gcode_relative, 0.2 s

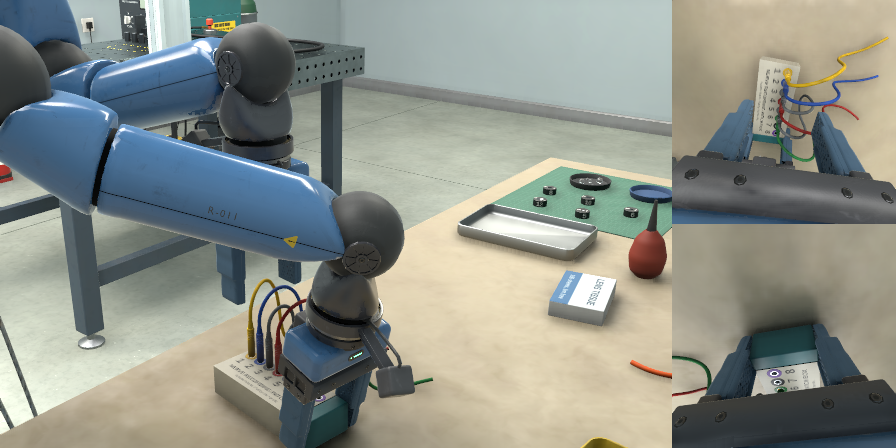R 550 -71 19, -18 15 -97, -63 -78 0, 60. L 478 3 138, 0 0 -100, 63 77 0, 63. Base. Camera 657 -722 482, -13 93 -36, 99 14 0

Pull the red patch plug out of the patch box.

T1 G91 G1 X0.0 Y0.0 Z0.0 A0.0 B0.0 C0.0 S49.3
T2 G91 G1 X0.9 Y-0.8 Z-1.4
